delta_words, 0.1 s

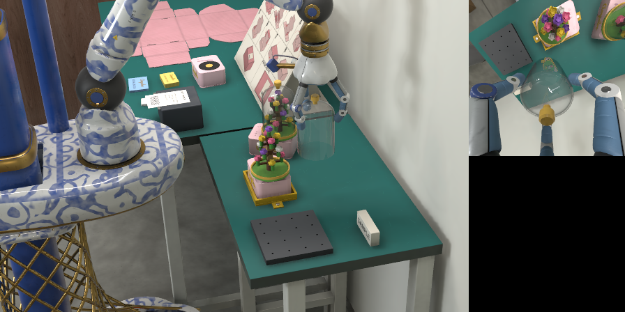R 131 826 1489, 1 100 1, 68 -1 73, 78, tips 0 -47 147, 41 23 146, -41 24 147. Base. Camera 1053, -3 53 85, 100 5 0

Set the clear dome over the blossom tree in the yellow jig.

R left 41 up 37 away 16 tipleft 1 close 15t500505499i494496499m506496499
